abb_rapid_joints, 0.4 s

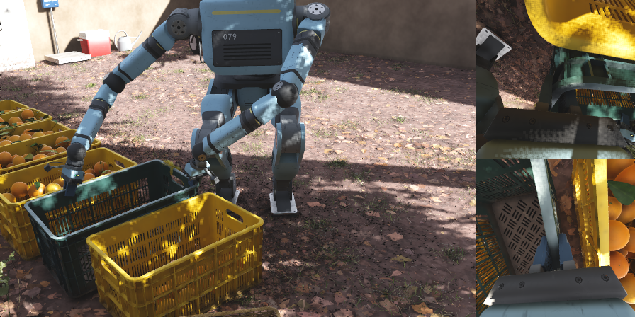R joints -9 53 -12 69 43 -43 -134, 404 -742 293, 25 -24 -94, -73 -69 -2, 15. L joints 56 -16 -123 59 93 -41 119, 329 -228 303, -28 -28 -92, 69 -73 1, 14. Torso joints 8. Camera 2185 125 1149, -93 -8 -37, -7 100 -3
T_ROB_R: MoveAbsJ [-9.0,53.1,-12.0,69.3,43.2,-43.2,-134.2], vmax, fine, tool0;
T_ROB_R: g_MoveTo 14.6;
T_ROB_L: MoveAbsJ [55.6,-16.4,-123.5,59.4,93.1,-41.3,119.2], vmax, fine, tool0;
T_ROB_L: g_MoveTo 14.2;
Set_torso [7.7];

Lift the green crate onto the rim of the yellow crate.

T_ROB_R: MoveAbsJ [-17.0,62.0,-5.4,81.0,49.0,-47.1,-130.5], vmax, fine, tool0;
T_ROB_R: g_MoveTo 0.0;
T_ROB_L: MoveAbsJ [60.3,-12.6,-114.6,71.1,83.5,-48.5,129.0], vmax, fine, tool0;
T_ROB_L: g_MoveTo 0.0;
Set_torso [8.6];
